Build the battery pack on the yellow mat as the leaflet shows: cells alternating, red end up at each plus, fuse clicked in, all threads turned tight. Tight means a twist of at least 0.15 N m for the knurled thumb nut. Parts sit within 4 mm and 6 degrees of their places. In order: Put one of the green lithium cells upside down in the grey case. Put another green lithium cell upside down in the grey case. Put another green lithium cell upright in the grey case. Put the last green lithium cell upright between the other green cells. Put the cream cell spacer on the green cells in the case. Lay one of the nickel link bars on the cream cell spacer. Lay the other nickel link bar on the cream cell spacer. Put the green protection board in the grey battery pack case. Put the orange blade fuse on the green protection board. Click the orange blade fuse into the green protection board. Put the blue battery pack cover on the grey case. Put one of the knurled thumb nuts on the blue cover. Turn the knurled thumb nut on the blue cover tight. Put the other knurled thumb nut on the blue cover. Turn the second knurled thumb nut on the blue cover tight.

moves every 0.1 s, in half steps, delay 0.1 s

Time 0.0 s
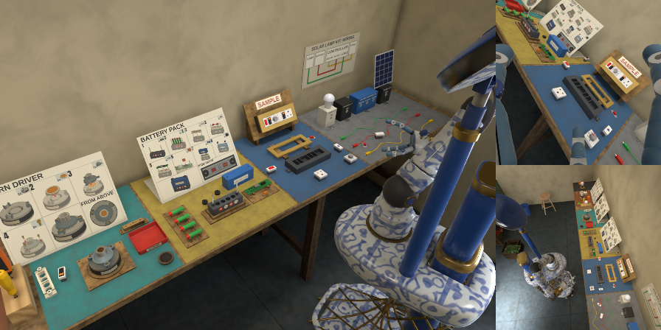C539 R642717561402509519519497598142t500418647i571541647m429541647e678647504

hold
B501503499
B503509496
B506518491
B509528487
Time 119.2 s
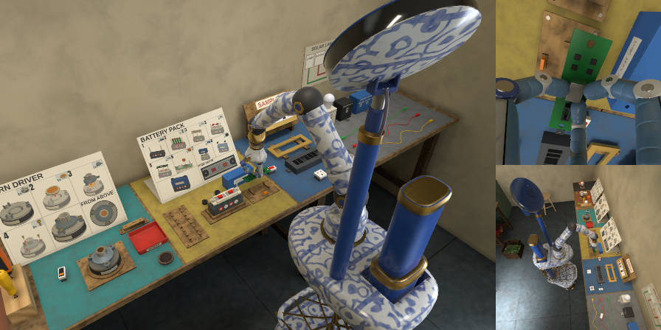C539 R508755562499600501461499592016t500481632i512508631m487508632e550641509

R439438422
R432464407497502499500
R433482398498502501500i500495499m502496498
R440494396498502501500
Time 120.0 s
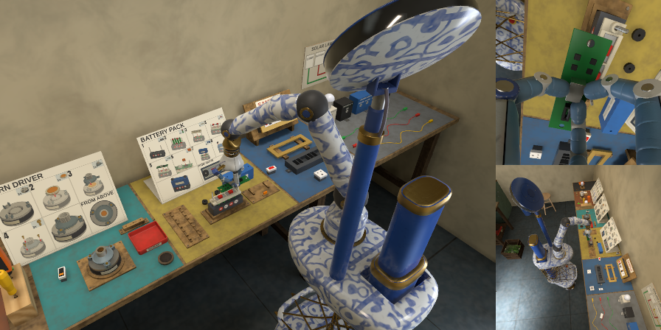C539 R484743525500600501464499593016t500481632i513508632m487508632e546638493

R499526498t500505497i501497500
R500508500
hold
Rt500502499i499498499m501501500
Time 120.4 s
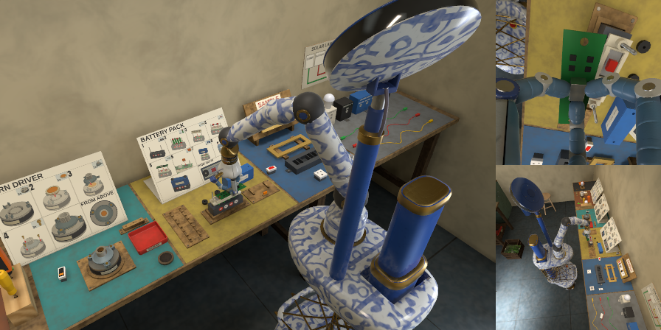C539 R484748524500600500464500593017t500482632i515508633m486505631e545639493

R499500503502502499500
R489498517506508498500
R479498531511516496500m501501500
R471500540515520495500
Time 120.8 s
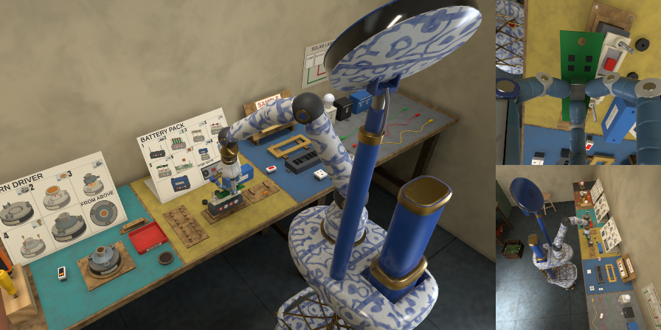C539 R482747526501600503468497595016t500482632i515508633m487506631e542641493

R470502540517520494500i498497498
R479508531513516495500i497497498
R489514518508508499500t500503498i496497497m502499499
R496510508t500502499i497497498
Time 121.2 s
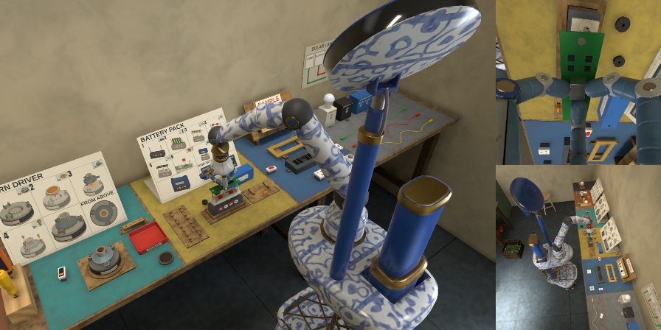C539 R478748534506599512479489597016t500482632i515508633m488507631e536644493

Ri498497498m501500500
Ri497497498
R500498500500502500500t500503498m501499499
hold
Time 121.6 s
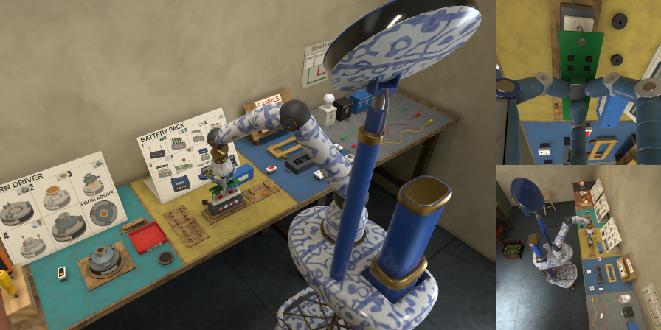C539 R477750535506599514480488597016t500482632i515508632m488507631e535645493

R500500500500500500500
hold
hold
R500500500503502497500
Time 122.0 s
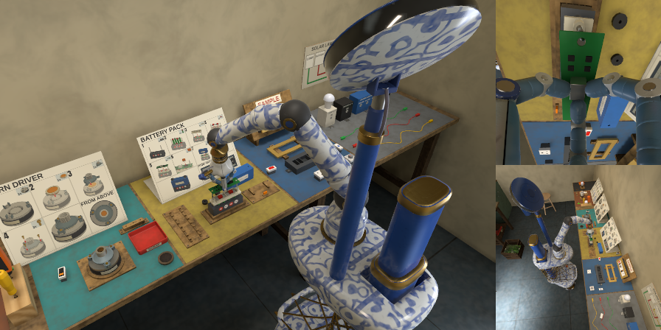C539 R477750535506599514481488597016t500482632i515508632m488507630e535645493

R500500500504506492500
R500502500504506492500
R499506503504504494500
R500512500
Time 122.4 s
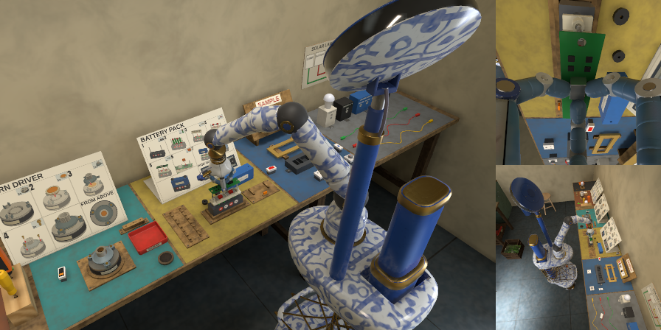C539 R477750535510598516483486598016t500482632i515508632m488506630e533646492

R500514500
hold
hold
hold
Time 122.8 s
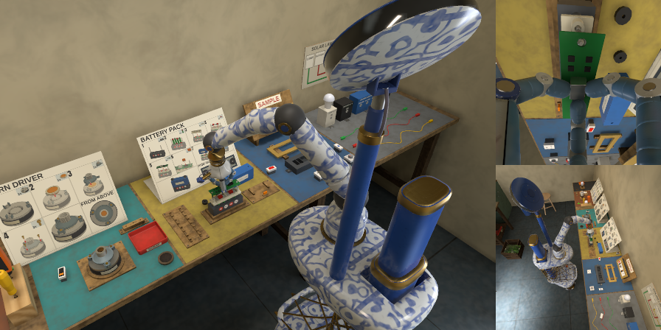C539 R477752535511598517484485598016t500482632i515508632m488506630e532648492

R502520499
R502538499
R500538500i497496497
R498526501
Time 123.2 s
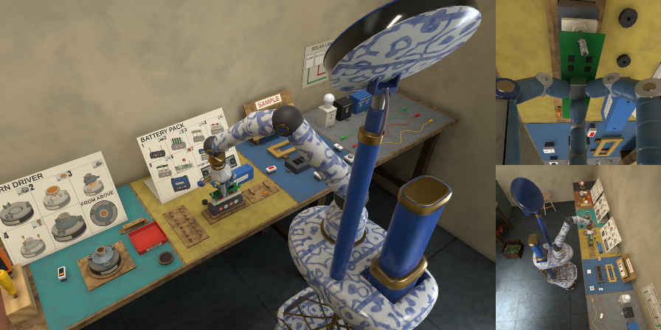C539 R477757535512598517484485598016t500482632i515508632m488506630e530649492

R500516500
hold
hold
hold
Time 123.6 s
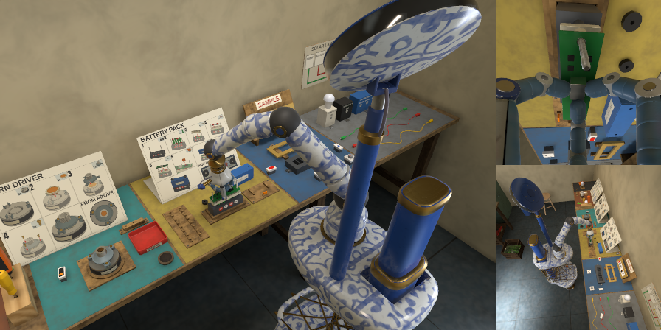C539 R477760535511598517484485598015t500482632i515508632m489506630e528651493

Rt500501499i498498498m500500501
Rt500501500i499500500m501500500
Rt500499500i501501500m499501500
Rt500498500i502501500m498501500
Rt500497500i503501500m497501500
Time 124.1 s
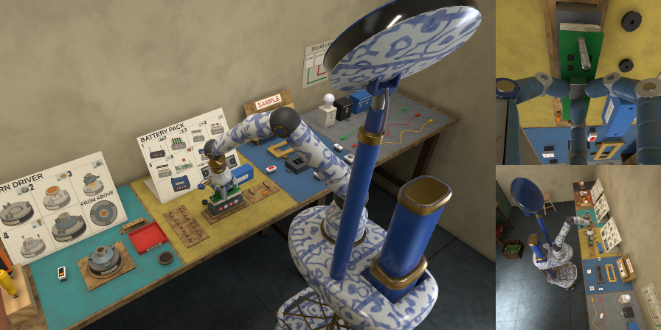C539 R477760535511598517483485597017t500482632i515509633m488507630e528651493

Rt500497500i503501500m497502500
Rt500496500i504502500m494504501
Ri503502500m494504502
Ri502502500
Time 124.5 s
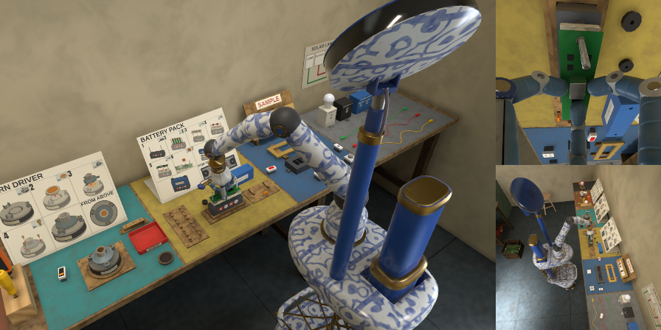C539 R477760535511598517483485598026t500477632i519510632m484509631e528651493

hold
hold
hold
hold
R500484500
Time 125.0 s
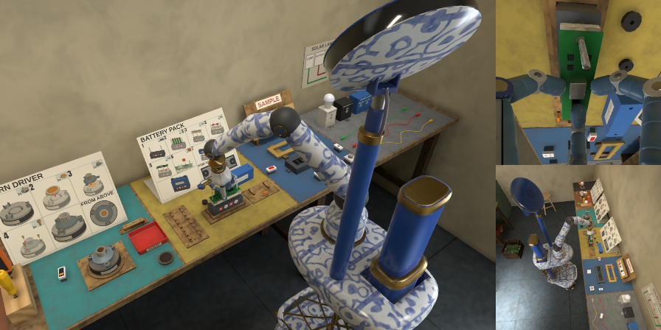C539 R477760535511598517483485598030t500476632i520512633m480511632e528651493

R500466500
R503444501499500503500
R508430506500498506500
R536436524502486525500
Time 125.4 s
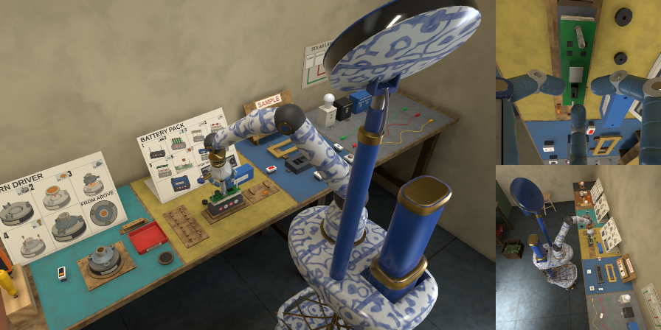C539 R478749535509598517483485597030t500476632i520512633m480511632e534646492

R569454541506474542500
R597476553514468546500
R607498558519466536500
R607516558513466508500
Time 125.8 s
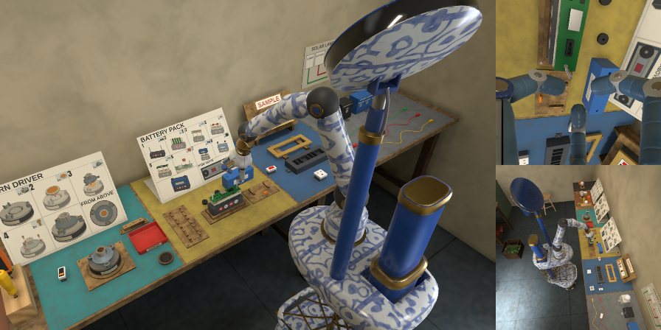C539 R495744546475594523469470590030t500476632i520512633m480511632e560632493

R606530556502470480500
R592554546485474463500
R578578536473478459500
R553594526474484467500
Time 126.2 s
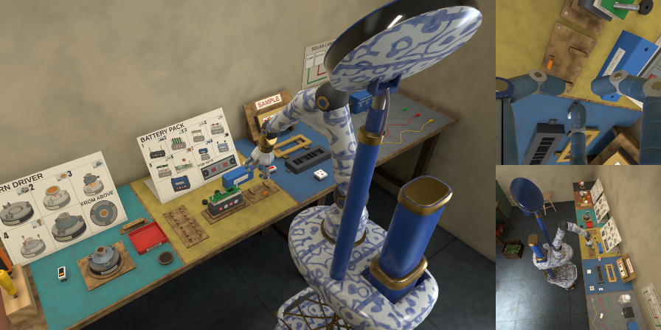C539 R516755555491599510446486583030t500476632i520512633m480511632e559635504

R529594515480490479500
R512576504488496489500
R503554501
R502528499
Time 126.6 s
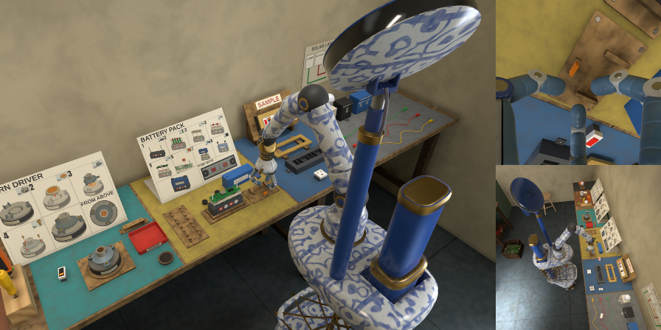C539 R520772556500600499442501581030t500476632i520512633m480511632e551645516

hold
hold
hold
R499516496t500503501i498499500m502499501
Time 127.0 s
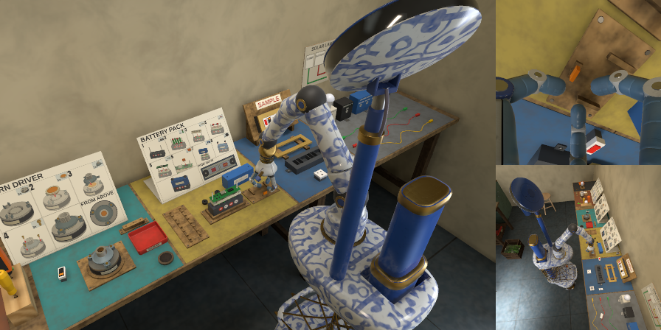C539 R520773556500600500442500581030t500476632i520512633m480511632e551645517

R497532492500498500500t500503499i497498498m502499499
R497536492t500509496i489494494m510494494
R500528494t500501500i499499500m501500500
R499516498t500505498i493496497m507496496
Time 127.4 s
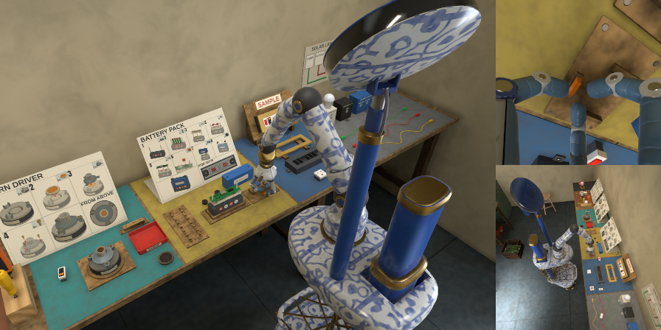C539 R520779555500600500441500581017t500483630i514508629m486508629e548648519

Rt500498502i503502503m497501503
Rt500502499i497498499m503498499
Rt500498502i504502503m497502503
Rt500501502i500500502m500500502
Rt500504502i498499502m502499502
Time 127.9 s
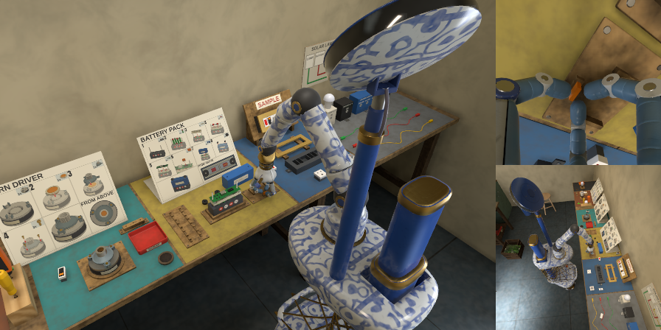C539 R520780555500600500441500581018t500482632i515508632m486508632e547649520

hold
Rt500505500i496498500m504498500
Rt500505500i496497500m504498500
Rt500505500i496497500m504498500
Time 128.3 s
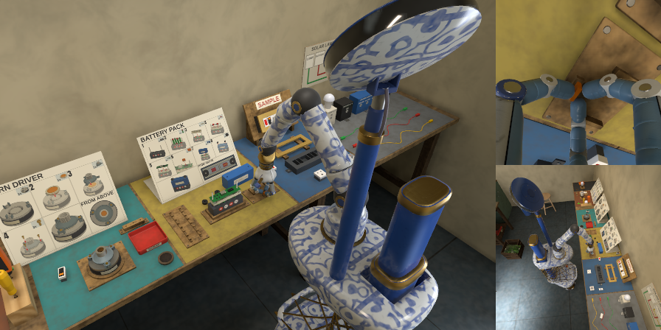C539 R520780555500600500441500581009t500488633i511507633m489507633e547649520

Rt500500499i499499499m501499499
Rt500502497i496498496m503497497
Rt500504496i494496494m505496495
Rt500506496i493495494m506496495
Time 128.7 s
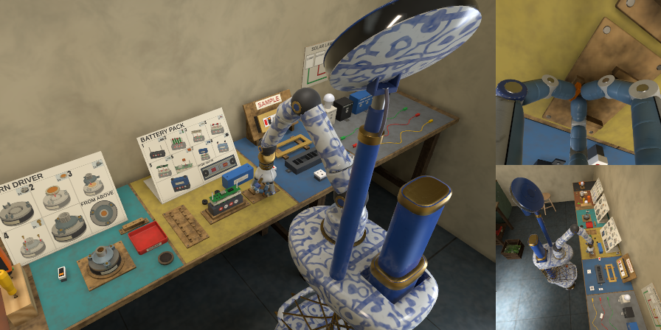C539 R520780555500600500441500581005t500488632i508506631m492506631e547649520

Ri496496497
Rt500507496m504496497
Rt500505497i497496498
Ri498497498m502497498
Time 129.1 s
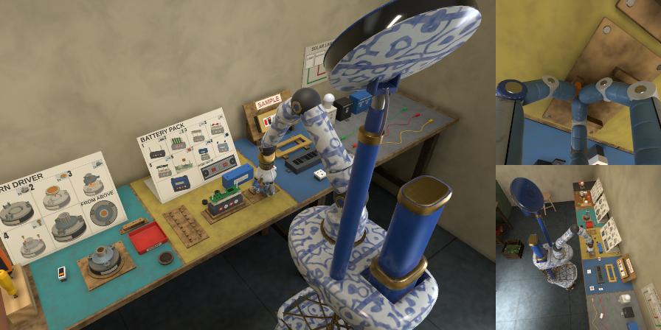C539 R520780555500600500441500581003t500488632i507506630m493506631e547649520

hold
R502496499
R502484499
R500466500
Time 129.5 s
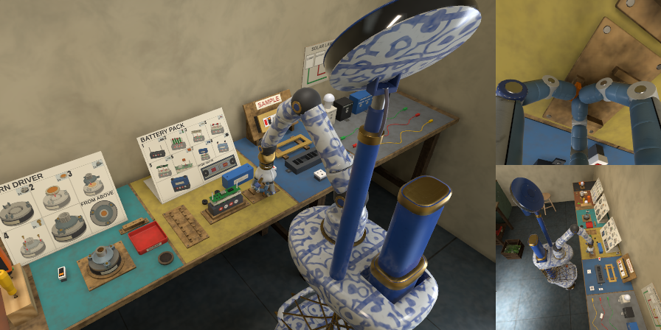C539 R520779555500600500441500581004t500488632i507506630m493506631e548648519

R499440498
R496416499
R483396495
R467386490i497496498m504496497
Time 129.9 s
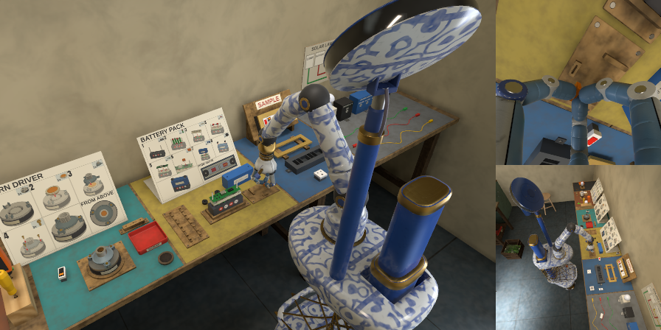C539 R518762555499600500441499581003t500488632i507506630m493506631e554640510

R438398479t500506496i496496497
R411420470m505496496
R392454457
R383484450500502500500i496495497
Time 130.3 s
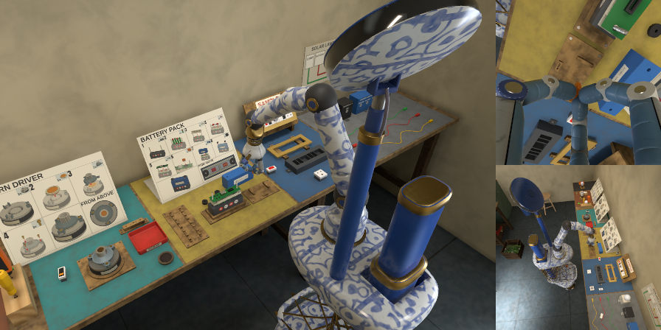C539 R501744549500600500441500581003t500488632i506506630m493506631e553638503

R396514451498502501500
R416532459
R450544473
R482546489
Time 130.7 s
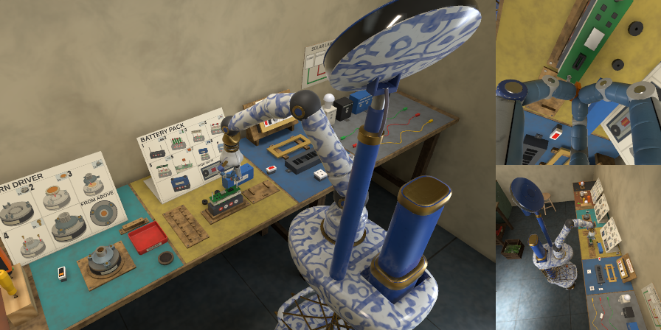C539 R484749541501600500442500582003t500488632i506506630m493506631e544642503

R499530498
Rt500505497i497496498m503496497
R500500500t500504497i498497498m502497498
hold
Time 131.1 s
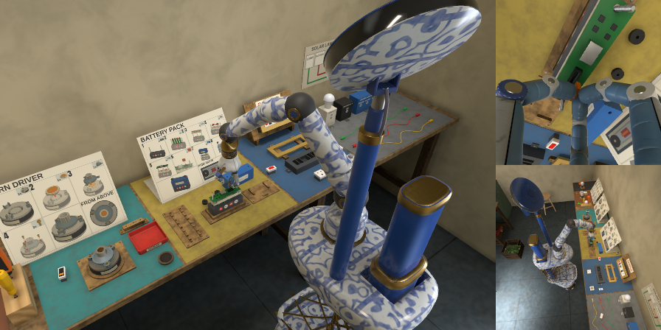C539 R483754540500600500442500582003t500488633i506506630m493506631e541645504

R501500502501502502500
R502504499506502506500
R502508495511502513500
R502510495511502513500
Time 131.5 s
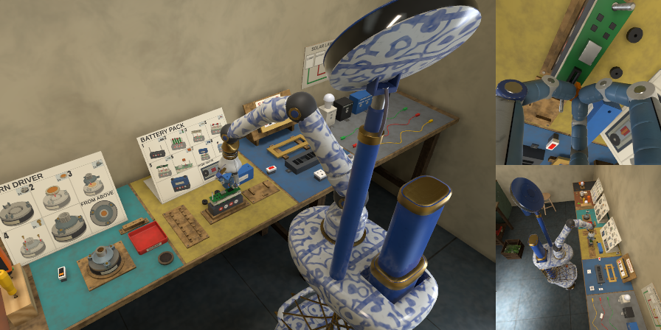C539 R483754540497600503443496582003t500488632i506506630m493506631e541644504

R503512497508502512500
R501512497505502507500
R499508498
hold
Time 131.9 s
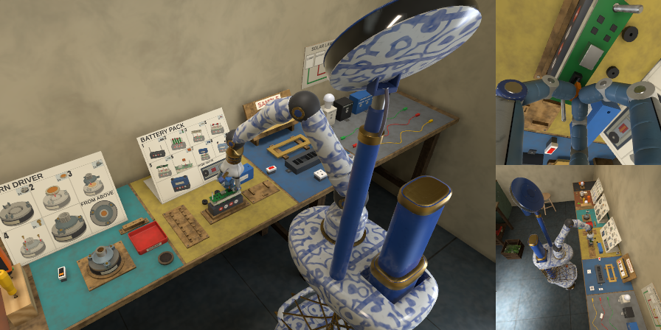C539 R483757540490599508445487582003t500488632i506506630m493506631e543642501

R500504500t500505497m503497497
Rt500506497i497496498m504496497
Rt500506496i496496497m504496496
Rt500507495i494495495m506495495
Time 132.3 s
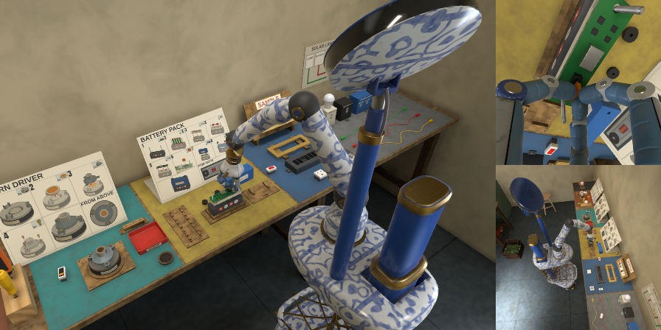C539 R483757540490599508445487582003t500488632i506506630m493506631e543642501

R500502500500502500500t500511492i490492491m511492490
R498502501500504500500t500512492i489491490
Rm511491490
hold
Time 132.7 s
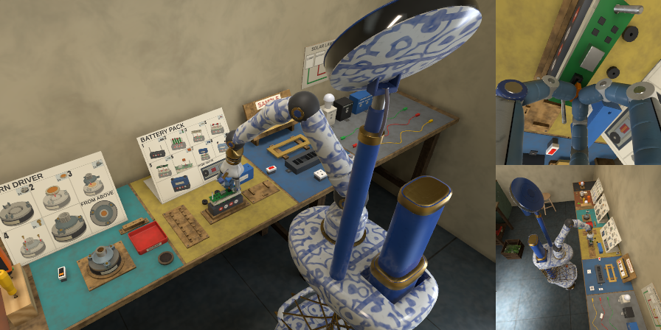C539 R483757540490599509446487583003t500489632i506506630m494506630e543642501

R500504500
R500508500
R500512500
R500514500
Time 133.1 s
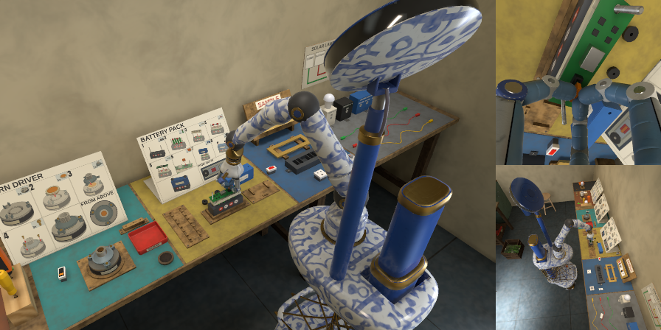C539 R483758540490599509446487583002t500489632i506506630m494506630e542643501

R498516501
R498516501
R501518502
R501518502
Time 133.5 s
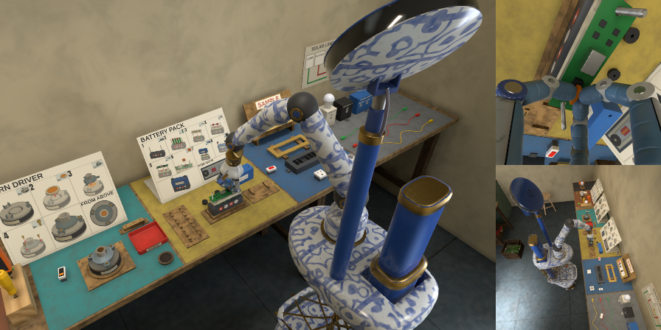C539 R483759539490599509446487583003t500489631i506506630m494506630e542643502

hold
hold
hold
R501506502
R501504502
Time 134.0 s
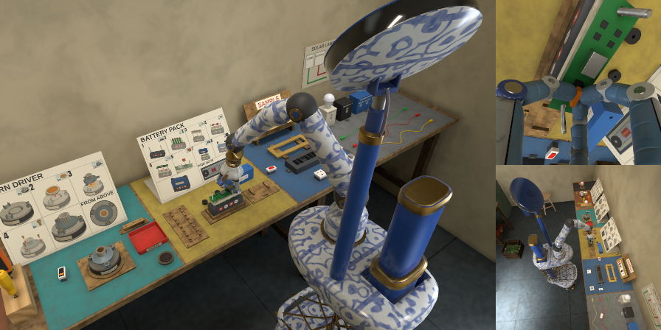C539 R483760539490599509446487583002t500489631i506506630m494506630e541644502

R501500502
R503496501
R501496502
R501496502
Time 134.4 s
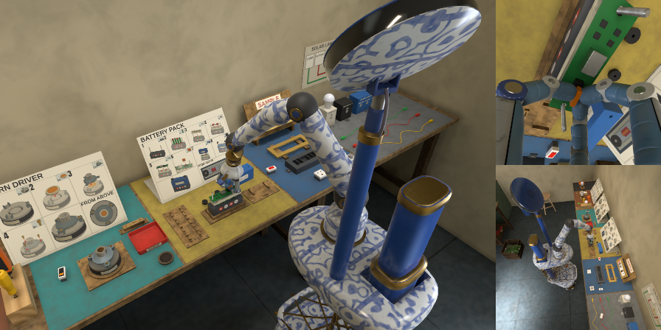C539 R483759540490599509446487583002t500489631i505506630m494505630e542643502

Rt500508496i493493494m507494494
hold
hold
R501498502492498503500
R501498502484496503500
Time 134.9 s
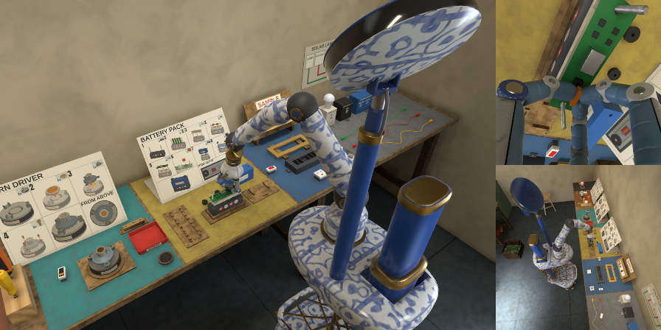C539 R483759540490599508446488583002t500489632i505507630m494506631e542643503

R501500504480494505500m508493493
R501502504479494505500
R499500504477496506500
R499500504479496505500
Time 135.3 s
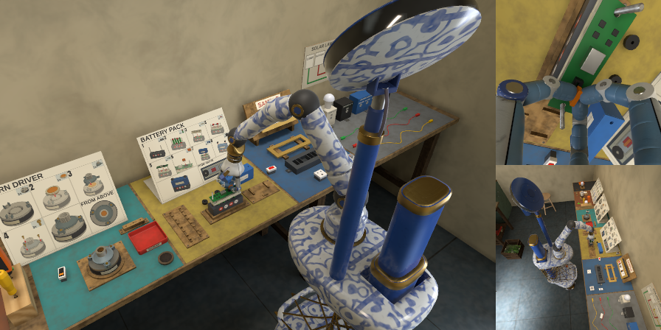C539 R483759540486599493443498582002t500489632i505507630m494506631e545645511

R501500502
hold
R500500500498500501500
hold
